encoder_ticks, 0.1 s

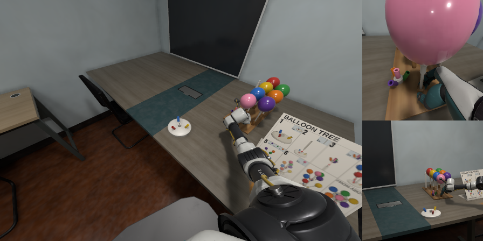R joints 27 38 49 -10 -54 112, 486 -706 43, 49 -17 -86, -30 -95 2, 13, tips 15 36 123, 23 64 125, 7 64 124, -10 42 56, -22 42 51. Torso joints 323. Base. Camera 93 -42 674, 63 -30 -72, -42 -91 2
2360,2479,2600,1939,1436,3318,13,15,36,123,23,64,125,7,64,124,-10,42,56,-22,42,51,323,0,0,2048

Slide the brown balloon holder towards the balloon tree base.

2329,2481,2649,1949,1409,3328,0,19,63,110,21,48,119,6,49,117,-10,43,56,-21,41,51,323,0,0,2048
